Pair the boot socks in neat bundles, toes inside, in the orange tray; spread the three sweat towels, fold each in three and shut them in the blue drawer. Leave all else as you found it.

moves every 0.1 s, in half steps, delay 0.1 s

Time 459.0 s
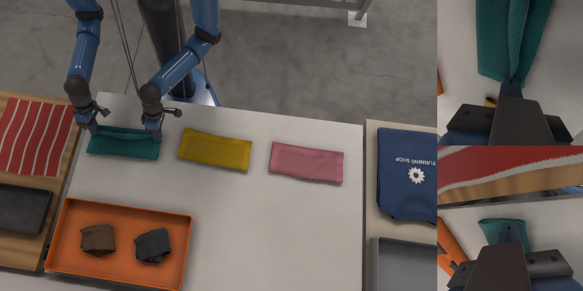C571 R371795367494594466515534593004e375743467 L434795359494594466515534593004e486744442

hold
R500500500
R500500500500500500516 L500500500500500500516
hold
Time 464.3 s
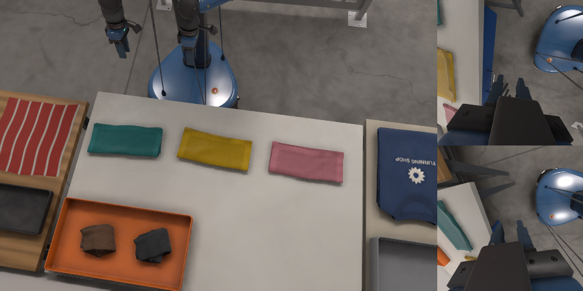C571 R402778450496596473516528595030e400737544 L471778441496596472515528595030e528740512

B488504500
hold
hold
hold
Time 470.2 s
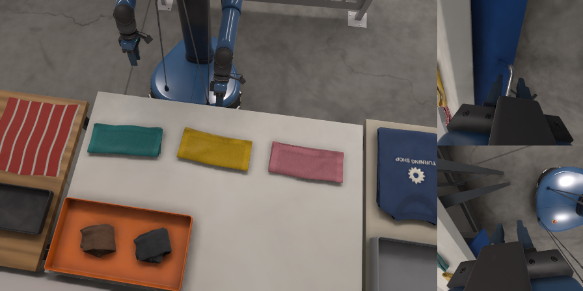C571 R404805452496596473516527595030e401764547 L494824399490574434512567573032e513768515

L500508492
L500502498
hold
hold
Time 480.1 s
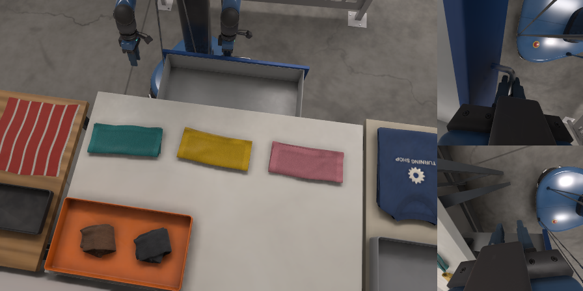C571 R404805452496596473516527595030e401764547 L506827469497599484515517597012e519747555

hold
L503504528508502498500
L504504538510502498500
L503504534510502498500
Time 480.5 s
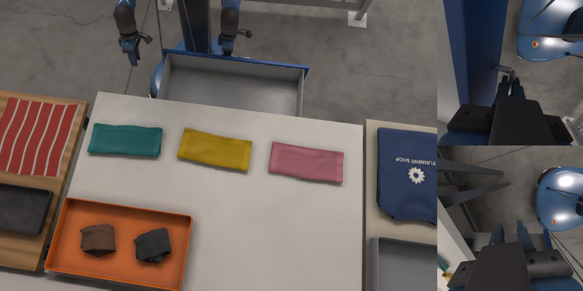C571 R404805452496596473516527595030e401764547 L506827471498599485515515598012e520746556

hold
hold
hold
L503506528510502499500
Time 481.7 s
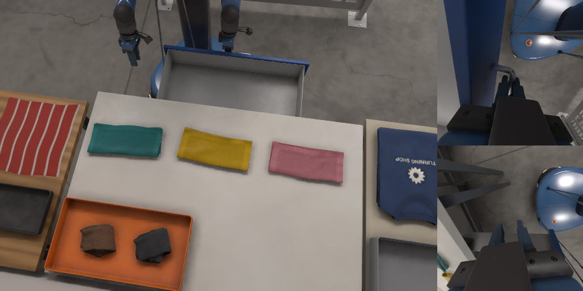C571 R404805452496596473516527595030e401764547 L507827475498600490515510598014e519745557

L498504499
L500500498502500500500
hold
hold
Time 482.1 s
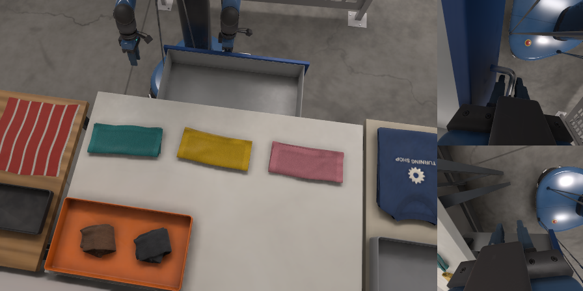C571 R404805452496596473516527595030e401764547 L506827475499600492516509598024e519746556

hold
hold
R500496500 L500494502
R500482500e500482500 L500482500e504482501
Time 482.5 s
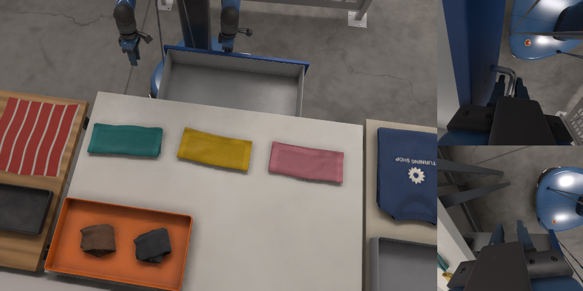C571 R404804453496596473516527595030e401764547 L506826475499600492516509598024e519746556

R500466500e500464500 L500466500e506464499
R500456500e500456500 L500456500e504456499
R500456500e500458500 L500456500e500458500
R500462500e500458500 L500462500e500460500
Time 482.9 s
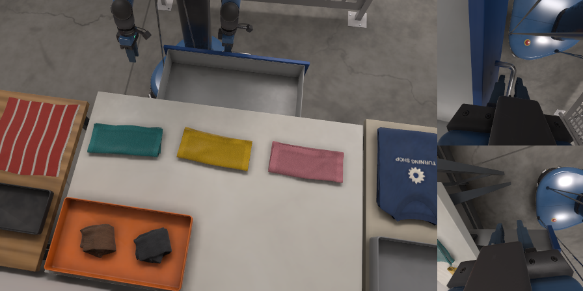C571 R404794452496596473516527595030e401755546 L506817475499600491516509598024e520738556

R500476500e500468502 L500476500e500470498
hold
R500498500
hold
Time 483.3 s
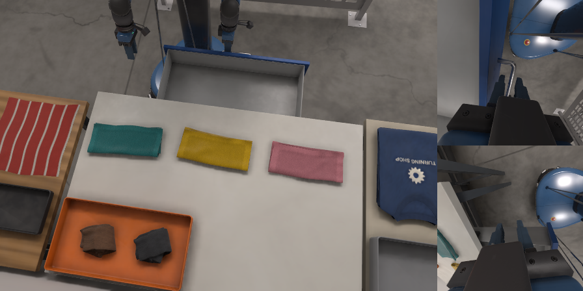C571 R404792453496596473516527595030e401751547 L506815475499600492516509598024e519734556

hold
hold
R500498500500500500516 L500474500498500500522
R500496498 L497448497496500501500
R498492490 L488430487492500500500
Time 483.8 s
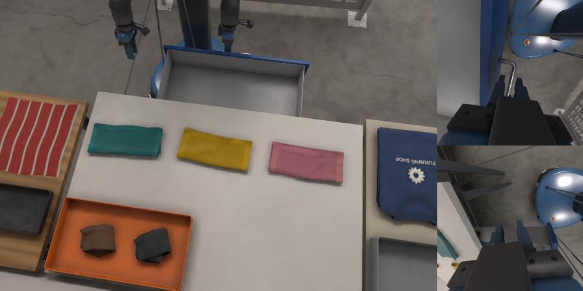C571 R404792452496596473516527595030e401751546 L506811475498600490516510598024e520732557

R493490481 L478424471488500501500
R492490469 L464438447488500503500
R490490461 L448456427490500502500
R486490454 L438468421492500500500
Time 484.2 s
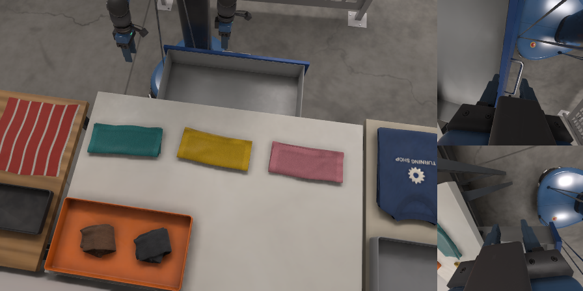C571 R402790446496596473516527595046e403754539 L498795464497598481516519597046e535737547

R485490450 L436472421
R485490450 L434474422496500501500
R485490450 L435476424494500501500
R485492448 L435480426
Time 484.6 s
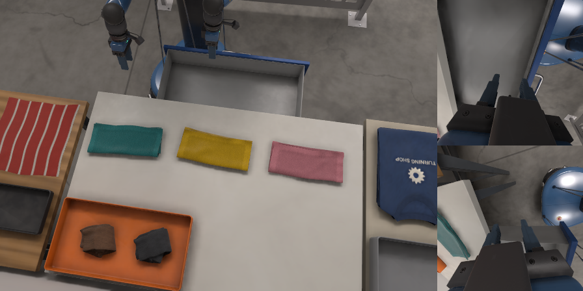C571 R398787435496596473516527595046e404757526 L484790447497597478515523596046e530751524

R484492446 L437482423496500501500
R483492442 L436484419494500501500
R483494440 L436486421
R485496440 L436490421496500501500
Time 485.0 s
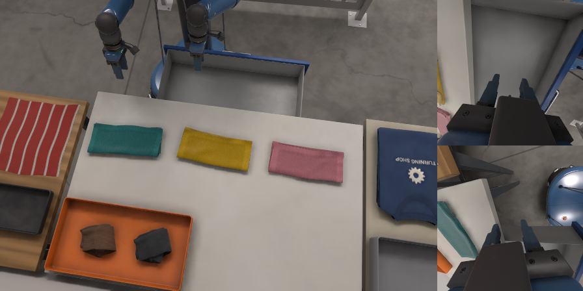C571 R395786424496596473516527595046e403758512 L471787431496597475515525596046e516757504

R485498440 L436494421496500501500
R483498440502498501500 L438498421500500500500
R482500439506498500500 L440498420506500500500
R484502436508500498500 L442500420508500500500
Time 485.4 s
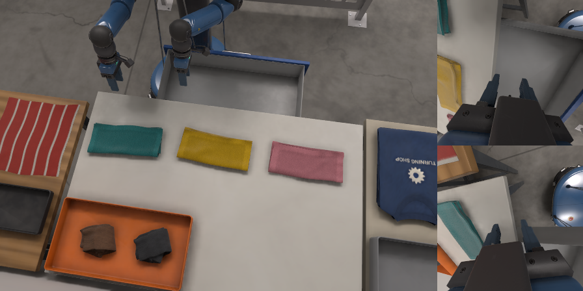C571 R391786409496597476515525596046e402757497 L456786411497597476515524596046e502757485

R483502432508500498500 L442502418508500500500
R483504432508500498500 L442502420508500498500
R483504432508500498500 L444502419506500499500
R482506430508500500500 L444504419506502500500
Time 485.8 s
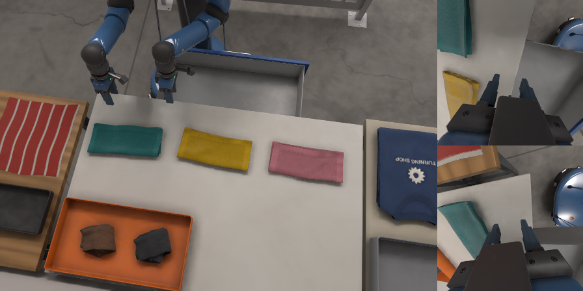C571 R387787393498598482515518597046e399752480 L443787393498598482515518597046e489751466

R484506430508500500500 L445506421508502500500
R483508428508500498500 L444510419508500500500
R482510428506500499500 L447512421506498500500
R486508444504500499500 L459510438504500501500
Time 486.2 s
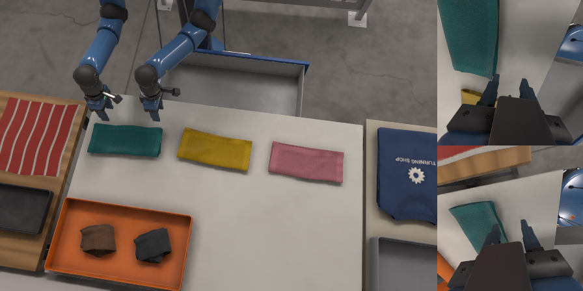C571 R384789379498599488515512598046e396743462 L432788377498599488516512598046e477737447

R491504463504500499500 L473508459502500500500
R496500483 L487504481500500500500
hold
hold
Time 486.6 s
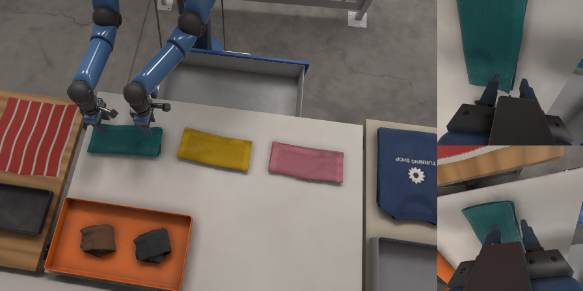C571 R382790372499600491515509598046e395738456 L427790369499600490516510598046e473730441

hold
hold
hold
R500502498
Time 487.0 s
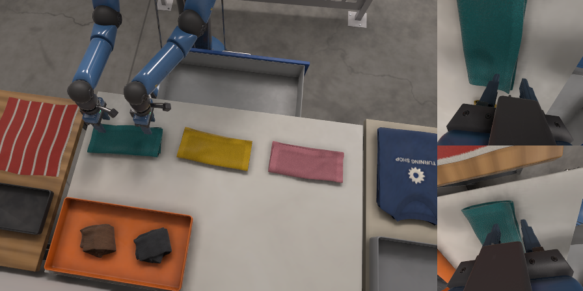C571 R382790372499600491515510598046e395738456 L427790369499599490516510598046e473731441

hold
hold
R500498500
hold
hold
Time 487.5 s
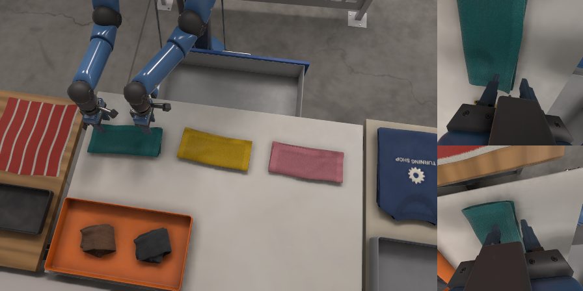C571 R382790372499600491515510598046e395738456 L427790369499599490516510598046e473731441

R501512504 L500512500502500500500
R502524508 L500524502
R502530508 L503528503
R502528508502500500500 L503526503
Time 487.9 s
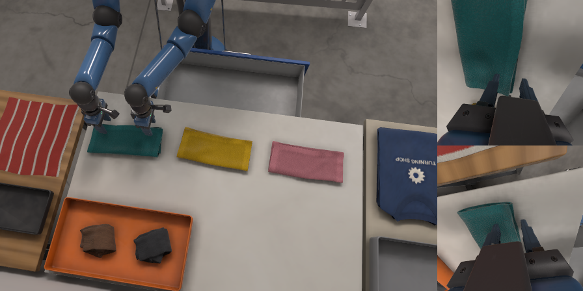C571 R382796373499600491515509598046e395739457 L427795370499600491516509598046e473730441

R501520506 L500520502
R500510502 L500512502
R500508500 L500508500
R500508500 L500506500
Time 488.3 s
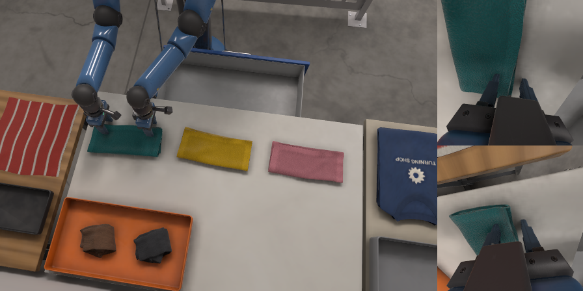C571 R382798373499600491515509598046e395739457 L427798370499600490516510598046e473730441

L500504500
L500504500502500500500
hold
hold
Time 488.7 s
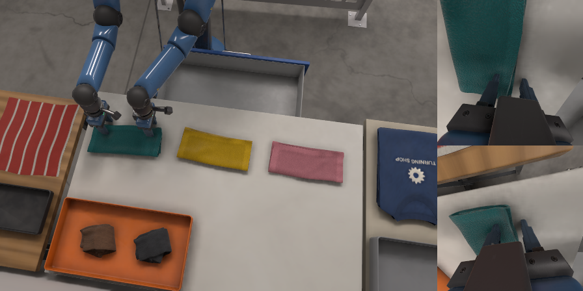C571 R382798373499600491515509598046e395739457 L427798370499600491516509598046e473730441

R502504514 L501504512
R504504530 L505504526
R508506546 L507504542
R508504556 L509502551
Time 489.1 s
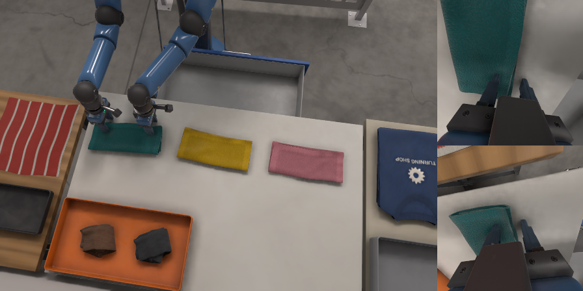C571 R383798378499600490515510598046e396743463 L428798374499600491516510598046e475735445

R510504562 L511502557
R510506562 L511504557
R510506562 L508504556
R510506562 L510504555
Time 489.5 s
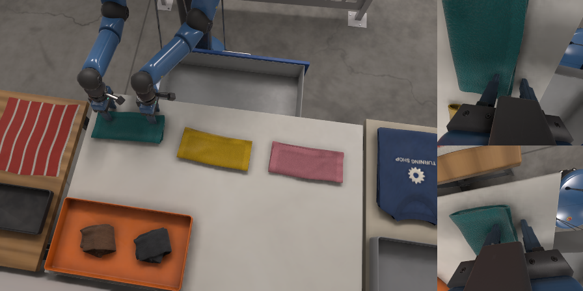C571 R385798393499599490515510598046e398750475 L430798388499600490516510598046e479743455

R510504562 L510504555
R509506560500500500500 L508504554500500500500
R508510554488500503500 L506508548488500501500
R508510546476500504500 L507510542474500505500
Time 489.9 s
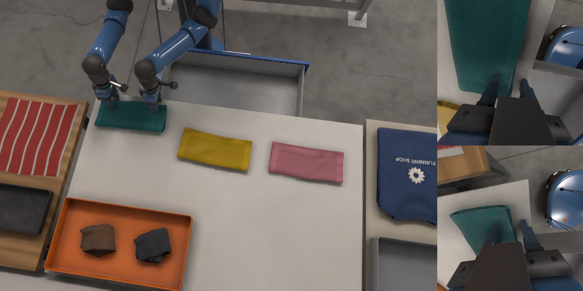C571 R387798404497598482515518597045e400755489 L432798398497598483516517597046e484749466

R506512540470500506500 L507510535469500506500
R506516538469500506500 L506510531466500505500
R507520533468502504500 L505510526466500505500
R504512524466502505500 L503510520466500505500
